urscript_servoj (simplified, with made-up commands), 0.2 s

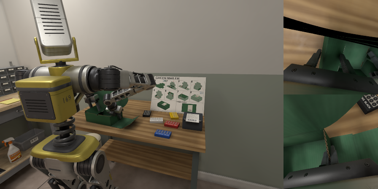R joints 76 26 -115 114 34 -80 115, 414 -93 25, 52 -10 -85, -18 -98 0, 2. L joints 78 38 -99 100 79 -65 50, 445 112 62, 7 -19 -98, -23 -96 17, 60. Torso joints 458. Base. Camera -550 -502 519, 93 22 -30, 22 -98 -5
right: servoj([1.3295, 0.4572, -2.0039, 1.9902, 0.5881, -1.3906, 2.0062])
right: rq_move(250)
left: servoj([1.3694, 0.6719, -1.7219, 1.7440, 1.3867, -1.1265, 0.8771])
left: rq_move(116)
set_torso([0.458])
set_base([0.000, 0.000, 0.0000])

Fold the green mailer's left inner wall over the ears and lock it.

right: servoj([1.3266, 0.4532, -2.0079, 1.9855, 0.5802, -1.3893, 2.0066])
right: rq_move(255)
left: servoj([1.3835, 0.6413, -1.7949, 1.8006, 1.2120, -1.1196, 1.0337])
